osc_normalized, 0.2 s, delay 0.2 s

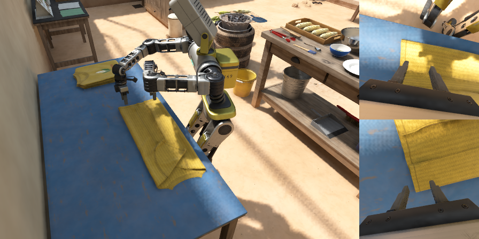R 515 -109 872, -2 6 -100, -29 95 6, 53. L 336 -125 875, -2 6 -100, -27 96 6, 54. Base. Camera 361 1191 1795, -11 -75 -65, -99 15 0

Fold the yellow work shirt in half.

[0.002, -0.001, -0.040, 0.014, -0.002, 0.013, 0.04, 0.009, -0.066, -0.041, 0.008, 0.002, 0.005, 0.03, 0.000, 0.000, 0.000]
